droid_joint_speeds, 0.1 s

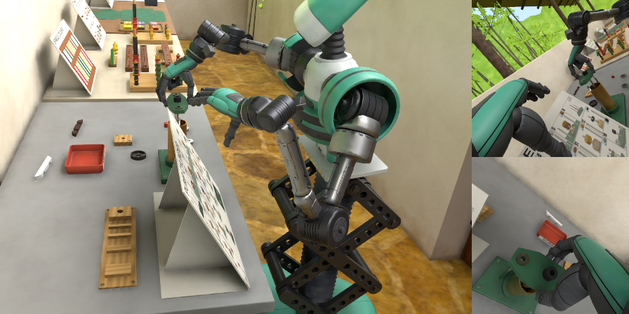R joints 100 49 -74 122 67 -92 70, 475 -109 1049, -4 2 -100, 100 0 -4, 52, tips 14 12 125, 24 79 126, 6 79 126, -10 43 56, -22 42 50. L joints 29 27 25 129 92 -94 -20, 411 206 1117, 31 -52 -80, -41 69 -60, 96, tips 15 12 123, 21 -106 124, 4 -106 125, -13 -107 122, -28 -104 102. Torso joints 230. Base. Camera 578 1174 1536, -20 -86 -46, -98 19 7

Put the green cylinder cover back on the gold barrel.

[0.02, 0.02, -0.11, 0.05, -0.05, 0.08, 0.07, 0.61, 0.000, 0.000, 0.000, 0.000, 0.000, 0.000, 0.000, 0.000, 0.000, 0.000, 0.000, 0.000, 0.000, 0.000, 0.000, 0.06, 0.03, 0.00, 0.00, 0.02, -0.01, 0.05, 0.00, 0.000, 0.000, 0.000, 0.000, 0.000, 0.000, 0.000, 0.000, 0.000, 0.000, 0.000, 0.000, 0.000, 0.000, 0.000, -0.015, 0.000, 0.000, 0.00]
